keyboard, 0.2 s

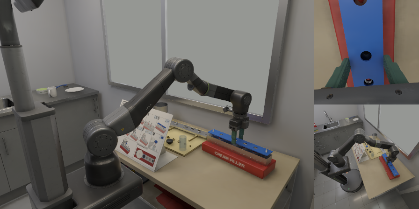R 408 545 1023, 0 100 -1, 77 0 64, 57. Base. Camera 665, -1 32 95, 100 2 0

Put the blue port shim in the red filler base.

> d1 w2 x10
